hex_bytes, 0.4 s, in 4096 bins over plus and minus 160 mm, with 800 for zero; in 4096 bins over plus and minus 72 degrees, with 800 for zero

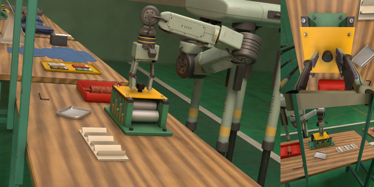R 45 331 1640, 0 100 0, -95 0 -30, 52. Base. Camera 474, 3 22 98, 99 -13 0

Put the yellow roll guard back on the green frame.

77F75B58A80080080091F800800800
